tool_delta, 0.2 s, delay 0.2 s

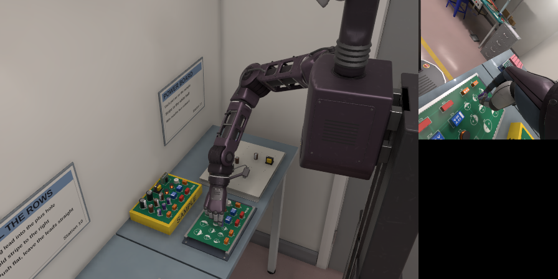R 9 920 845, 0 100 0, -20 0 -98, 3, tips 13 28 104, 13 48 106, 5 38 53, -9 35 47, -18 35 43. Base. Camera 1792, -2 59 81, 100 3 0

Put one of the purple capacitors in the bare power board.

R499507521500500500497t501512496i502487495m500500500r500500500l501499501
